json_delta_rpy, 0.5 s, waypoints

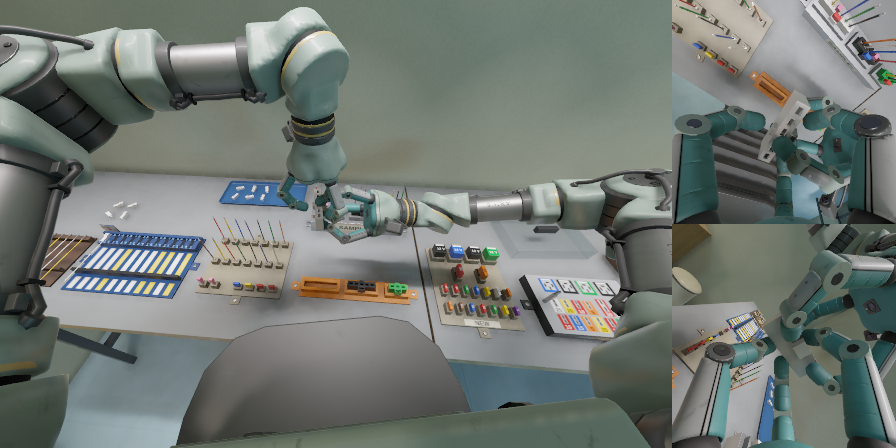R 425 -11 237, 0 100 9, 86 -5 51, 26, tips 0 -18 144, 28 14 147, -13 4 142. L 426 -8 250, 2 -1 -100, 86 -51 2, 45, tips 0 31 133, 26 -15 133, -26 -15 133. Base. Camera 105 -9 561, 66 -6 -74, -9 -100 0

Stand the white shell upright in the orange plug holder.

{"right": {"position": {"x": -0.3, "y": 0.0, "z": 0.2}, "grip": 0.08, "thumb": {"thumb_x": -1.0, "thumb_y": 3.9, "thumb_z": -1.6}, "index": {"index_x": -15.1, "index_y": -11.1, "index_z": -6.2}, "middle": {"middle_x": 4.0, "middle_y": 4.0, "middle_z": 0.0}}, "left": {"position": {"x": -0.8, "y": 0.1, "z": -1.4}, "grip": 0.25, "thumb": {"thumb_x": 0.0, "thumb_y": -4.1, "thumb_z": 0.0}, "index": {"index_x": -4.5, "index_y": 2.5, "index_z": 0.0}, "middle": {"middle_x": 4.0, "middle_y": 2.0, "middle_z": 0.0}}, "base": {"forward": 0.0, "left": 0.1, "turn_left": 0.0}}
